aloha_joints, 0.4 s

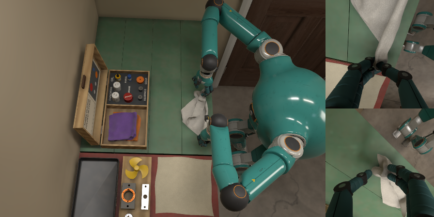R joints 119 73 -76 135 97 -85 -46, 383 -147 806, 1 0 -100, -70 71 -1, 34, tips 0 -26 146, 12 25 147, -12 25 147. L joints 133 73 -90 138 -82 77 -78, 374 136 814, 5 0 -100, -98 -17 -5, 0, tips 0 1 144, 12 -5 147, -12 -1 145. Torso joints 310. Base. Camera 615 608 2126, -3 -44 -90, -100 -2 4
[2.316, 1.268, -1.570, 2.401, -1.424, 1.340, -1.364, 0.00, 0.000, 0.001, 0.144, 0.012, -0.005, 0.147, -0.012, -0.001, 0.145, 2.074, 1.276, -1.333, 2.351, 1.700, -1.476, -0.806, 0.27, 0.000, -0.026, 0.146, 0.012, 0.025, 0.147, -0.012, 0.025, 0.147, 0.310, 0.000, 0.000, 0.000]

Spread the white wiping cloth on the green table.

[2.311, 1.267, -1.573, 2.399, -1.427, 1.337, -1.366, 0.00, 0.000, -0.028, 0.122, 0.012, 0.023, 0.130, -0.012, 0.022, 0.131, 2.180, 1.247, -1.305, 2.261, 1.817, -1.535, -0.688, 0.31, 0.000, -0.029, 0.146, 0.012, 0.028, 0.147, -0.012, 0.028, 0.147, 0.312, 0.000, 0.000, 0.000]
